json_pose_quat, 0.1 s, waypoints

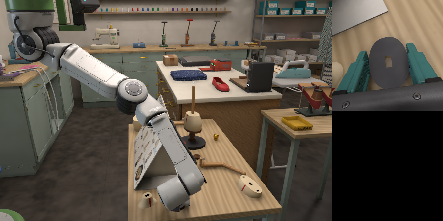R 781 -198 20, 21 70 -68, 96 -28 0, 58. Base. Camera 633 -954 654, 13 93 -35, 99 -14 -1
{"arm": {"position": [0.781, -0.198, 0.020], "rotation": [0.239, -0.733, -0.551, -0.320], "gripper": 0.058}, "base": [0.000, 0.000, 0.000]}

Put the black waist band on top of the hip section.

{"arm": {"position": [0.781, -0.198, 0.032], "rotation": [0.240, -0.732, -0.553, -0.318], "gripper": 0.048}, "base": [0.000, -0.001, 0.000]}
